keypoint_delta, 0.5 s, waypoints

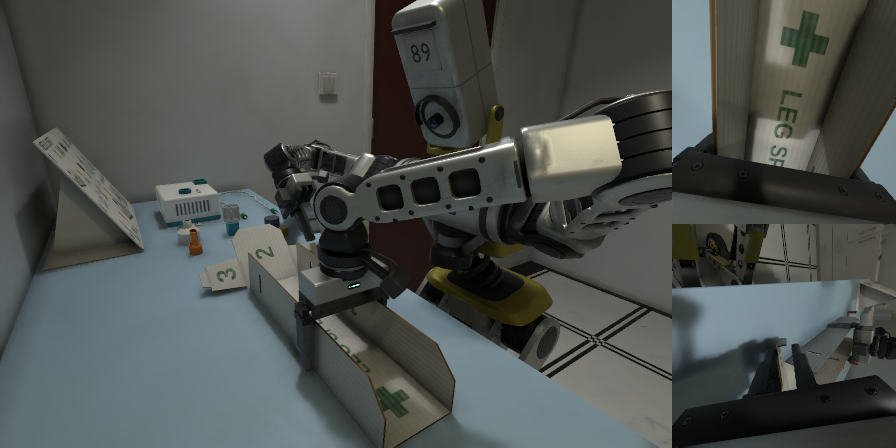R -54 279 746, 39 65 -64, 41 -75 -52, 22. L 9 330 427, -1 100 0, -86 0 -50, 102. Base. Camera 344, 0 33 94, 100 0 0

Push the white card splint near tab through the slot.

R493487501454536526529512521 L500516499510500505494499496 B500500500
